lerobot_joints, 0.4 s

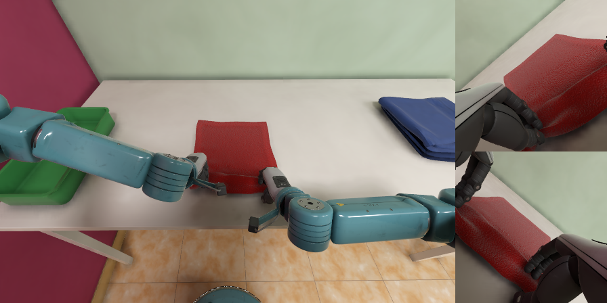R joints 61 41 -91 137 -1 -91 93, 424 -105 820, 24 9 -97, 97 0 24, 32, tips 15 24 124, 21 71 125, 4 71 125. L joints 99 29 -112 128 36 -80 112, 441 69 838, 0 -8 -100, -100 0 0, 1, tips 14 -38 125, 21 -54 126, 4 -55 126. Torso joints 242. Base. Head 0 50. Camera 171 0 1292, 64 0 -77, 0 -100 0
{"right_j1.pos": 61.4, "right_j2.pos": 41.0, "right_j3.pos": -90.5, "right_j4.pos": 136.6, "right_j5.pos": -0.5, "right_j6.pos": -91.5, "right_j7.pos": 93.3, "right_grip.pos": 33, "right_thumb_x.pos": 15.2, "right_thumb_y.pos": 24.0, "right_thumb_z.pos": 124.1, "right_index_x.pos": 21.1, "right_index_y.pos": 70.8, "right_index_z.pos": 125.0, "right_middle_x.pos": 4.0, "right_middle_y.pos": 70.8, "right_middle_z.pos": 124.8, "left_j1.pos": 98.8, "left_j2.pos": 29.0, "left_j3.pos": -112.4, "left_j4.pos": 127.8, "left_j5.pos": 36.1, "left_j6.pos": -79.6, "left_j7.pos": 112.4, "left_grip.pos": 2, "left_thumb_x.pos": 14.5, "left_thumb_y.pos": -37.9, "left_thumb_z.pos": 125.4, "left_index_x.pos": 21.4, "left_index_y.pos": -54.0, "left_index_z.pos": 125.6, "left_middle_x.pos": 3.7, "left_middle_y.pos": -54.8, "left_middle_z.pos": 126.3, "t1.pos": 242.3, "forward.pos": 0.0, "left.pos": 0.0, "turn_left.pos": 0.0, "pan.pos": -0.1, "tilt.pos": 50.0}

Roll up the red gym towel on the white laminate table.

{"right_j1.pos": 61.5, "right_j2.pos": 41.2, "right_j3.pos": -92.3, "right_j4.pos": 135.7, "right_j5.pos": -3.6, "right_j6.pos": -90.3, "right_j7.pos": 94.5, "right_grip.pos": 23, "right_thumb_x.pos": 15.2, "right_thumb_y.pos": 28.4, "right_thumb_z.pos": 124.0, "right_index_x.pos": 21.1, "right_index_y.pos": 65.3, "right_index_z.pos": 125.0, "right_middle_x.pos": 4.0, "right_middle_y.pos": 64.4, "right_middle_z.pos": 124.6, "left_j1.pos": 98.9, "left_j2.pos": 29.0, "left_j3.pos": -112.4, "left_j4.pos": 127.7, "left_j5.pos": 36.3, "left_j6.pos": -79.6, "left_j7.pos": 112.4, "left_grip.pos": 0, "left_thumb_x.pos": 16.7, "left_thumb_y.pos": -55.7, "left_thumb_z.pos": 119.2, "left_index_x.pos": 20.5, "left_index_y.pos": -43.7, "left_index_z.pos": 121.6, "left_middle_x.pos": 4.7, "left_middle_y.pos": -48.7, "left_middle_z.pos": 123.9, "t1.pos": 241.9, "forward.pos": 0.1, "left.pos": 0.0, "turn_left.pos": 0.0, "pan.pos": -0.1, "tilt.pos": 50.0}
